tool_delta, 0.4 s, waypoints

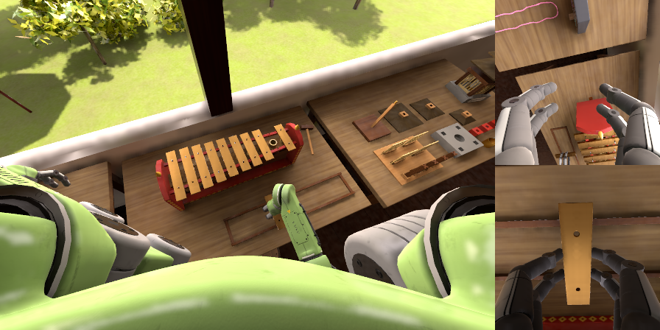R 133 868 193, 0 100 0, -93 0 -37, 37, tips 18 -26 146, 18 26 146, -18 26 146, -18 -26 146. L -598 539 165, 0 100 0, -15 0 99, 64, tips 18 40 147, 18 -39 146, -18 -39 146, -18 40 146. Base. Head 0 63. Camera 926, 0 89 45, 100 0 0

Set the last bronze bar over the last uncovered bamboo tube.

R441477357500500500485t500513496i500481494m500481494r500519494 L500500500500500500501t500500500i500500500m500500500r500500500 B500500500
